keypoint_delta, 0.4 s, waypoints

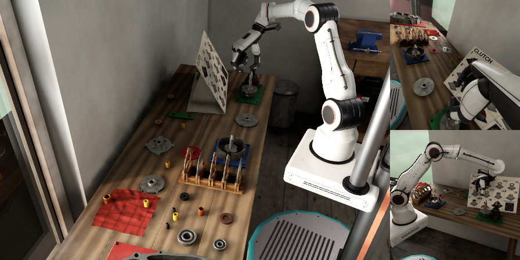R 256 820 1593, 10 97 -20, -94 2 -34, 19, tips 24 38 155, 24 95 157, 9 61 105, -14 57 94, -30 55 84. Base. Camera 1008, 1 59 81, 100 -1 0

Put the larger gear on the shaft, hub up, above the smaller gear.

R417467369492501497501500500t500500500i500500500m500500500r500500501l500500500 B500500500
